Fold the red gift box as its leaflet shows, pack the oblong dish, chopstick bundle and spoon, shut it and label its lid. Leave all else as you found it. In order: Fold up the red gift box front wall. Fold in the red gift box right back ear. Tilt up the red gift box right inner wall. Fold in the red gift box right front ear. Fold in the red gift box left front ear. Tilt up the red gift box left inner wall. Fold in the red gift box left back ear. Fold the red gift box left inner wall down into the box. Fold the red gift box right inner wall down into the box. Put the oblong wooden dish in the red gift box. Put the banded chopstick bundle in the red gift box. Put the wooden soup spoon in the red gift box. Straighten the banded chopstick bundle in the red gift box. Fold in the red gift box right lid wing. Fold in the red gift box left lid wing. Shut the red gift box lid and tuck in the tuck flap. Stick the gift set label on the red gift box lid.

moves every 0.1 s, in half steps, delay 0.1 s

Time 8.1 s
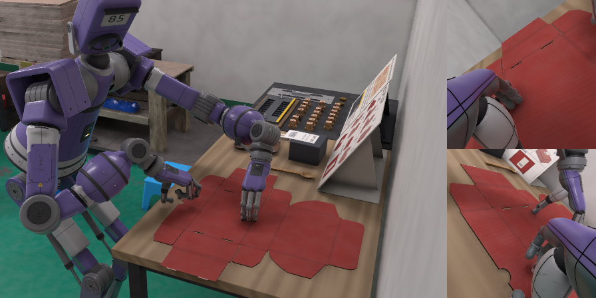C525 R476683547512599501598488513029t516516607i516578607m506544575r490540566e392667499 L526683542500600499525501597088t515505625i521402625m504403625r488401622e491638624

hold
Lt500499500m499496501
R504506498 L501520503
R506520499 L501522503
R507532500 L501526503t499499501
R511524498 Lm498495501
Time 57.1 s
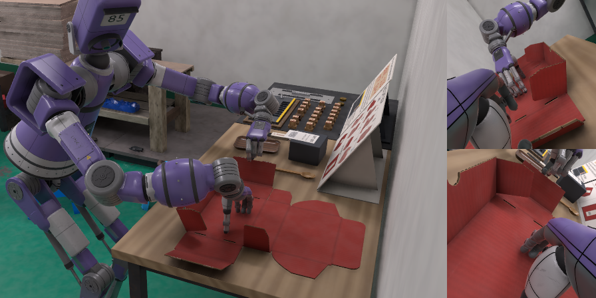C525 R514683528502600501537499593090t514492624i521597626m504597624r488599622e436643500 L528670590493594468522533592029t516483607i516422607m506456575r490460566e485639672

L494494480513500499500
L511484531
L525472568e495472537
L521478556e495478530
L510490521
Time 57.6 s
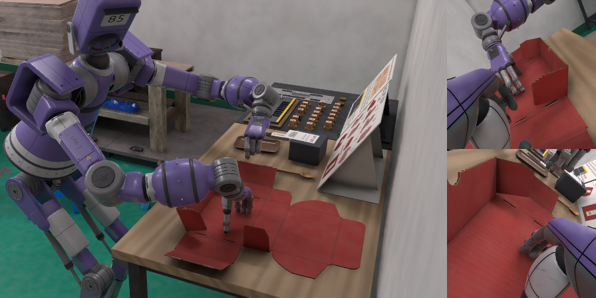C525 R514683528502600501537499593090t514492624i521598626m504598624r488599622e436643500 L528665590495598480524521595029t516483607i516422607m506456575r490460566e487634672

hold
hold
L532510476502492501500
L562518452503482499500
L577524436504478501500
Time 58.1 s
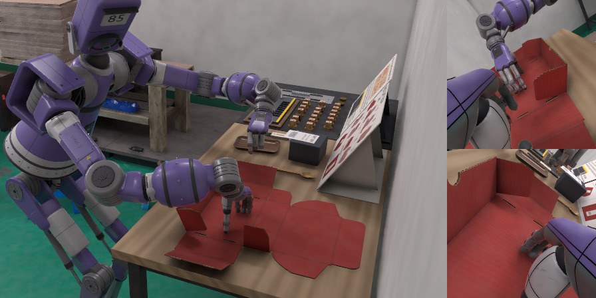C525 R514683528502600501537499593090t514492624i521598626m504598624r488599622e436643500 L531664592495598480521521595029t516483607i516422607m506456575r490460566e488633671

L580530435506476499500
L571542439507476497500
L559558445507478497500
L544574455508480498500
L531578463508484498500
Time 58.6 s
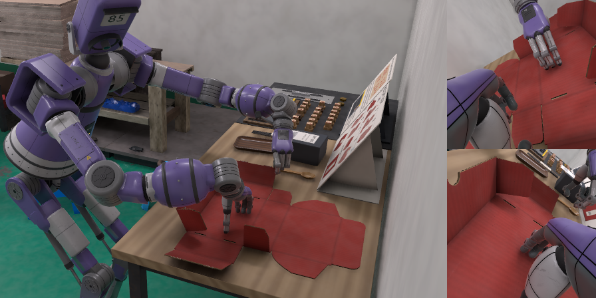C525 R514683528502600501537499593090t514492624i521598626m504598624r488599622e436643500 L548672577498599484503516599029t516483607i516422607m506456575r490460566e494634649

L518570476
L507550485
L500526488
L496510483
L495510482
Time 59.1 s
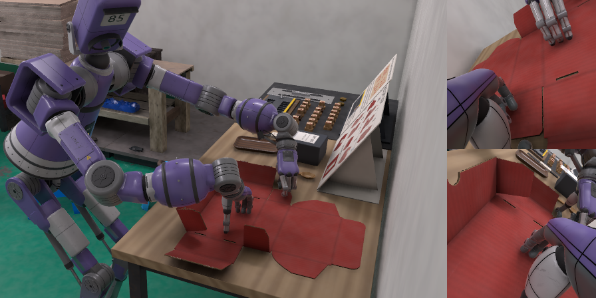C525 R514683528502600501537499593090t514492624i521598626m504598624r488599622e436643500 L553687570501599488495513599029t516483607i516422607m506456575r490460566e494637639

L495510482t501501500e501500498
L496510488
hold
hold
L498506492483500501500t503499500
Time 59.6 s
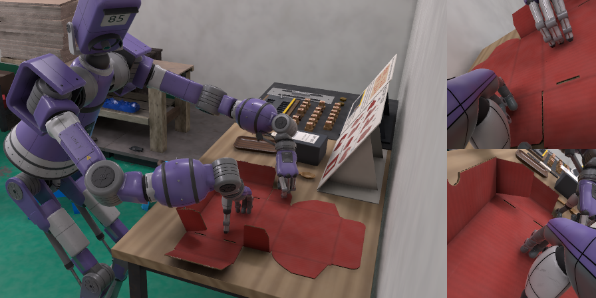C525 R514683528502600501537499593090t514492624i521598626m504597624r488599622e436643500 L552687568501599488495512599031t514485607i516422607m506456575r490460566e494636639

L499500494467500500500
L498498496461500498500
L498496496461500498500t503498499
L499494494469500499500t503497499
L497490493480500501500
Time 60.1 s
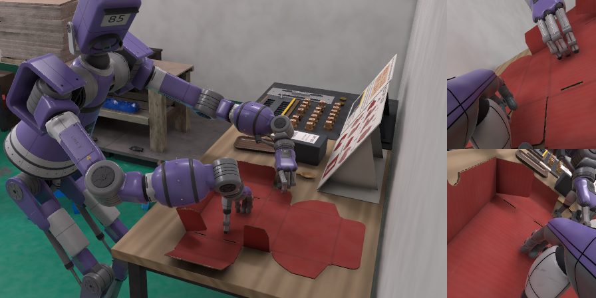C525 R514683528502600501537499593090t514492624i521598626m504597624r488599622e436643500 L552685568503593465495536593031t515486607i516422607m506456575r490460566e491642645

L497482491
L495472485499500502500t503496498
L494464477504500501500
L490458467506500502500t503497499
L488460459511500502500t501500500
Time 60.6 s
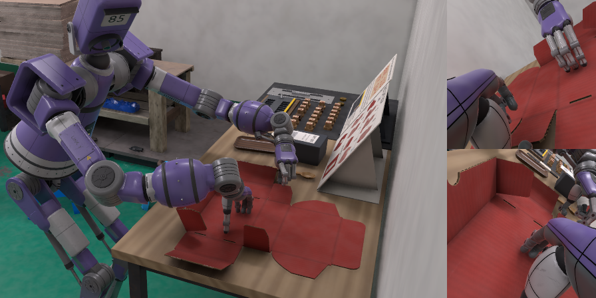C525 R514683528502600501537499593090t515492624i521598626m504597624r488599622e436643500 L552678567502591459495541591029t517483606i516422607m506456575r490460566e491642647

L488460456516500501500t498501500i500501500
L487472451521500501500
L484482447523500501500t499498500i500502500e516460460
L485494450521500501500m500500499
L488502456516498501500t500494499i501505499m500500497r500500498
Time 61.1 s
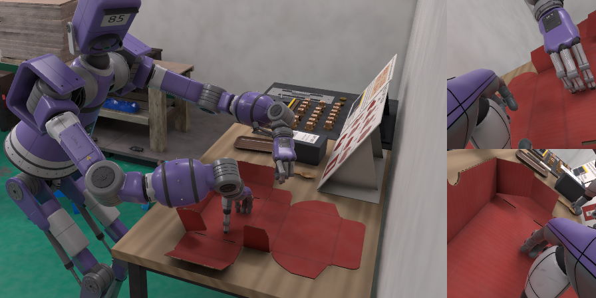C525 R514683528502600501537499593090t515492624i521598626m504598624r488599622e436643500 L548670557501596471495529596028t516482606i516423607m506456575r490460566e495634640

L487512461t500496500i500504500m500500499r500500501
L487520461503500499500t500499500i500502500r500500501
L490528467t501495499i501506499m500500499r500500499
L490532472t500499500i500504500m500500501r501500500
L493532478497500501500t500498501i500504501r500500501
